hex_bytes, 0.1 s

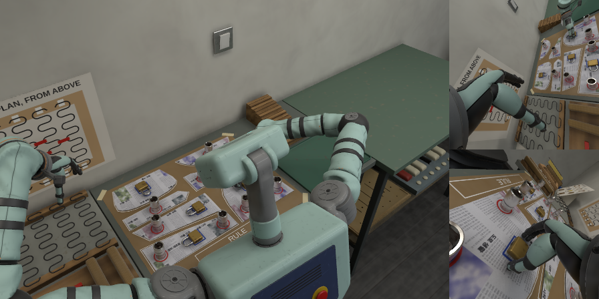R 50 985 959, 0 100 0, -81 1 -59, 58, tips 13 4 105, 18 74 105, 3 75 105. L -400 659 642, 0 100 0, -13 0 -99, 81, tips 13 10 103, 18 -89 104, 3 -90 105. Base. Camera 1800, -2 65 76, 100 3 0

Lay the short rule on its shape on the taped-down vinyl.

7FE7EE7387FF80280E70D8018468008007B28008007B8800800800800800800800000800800800800800800800800800800800800
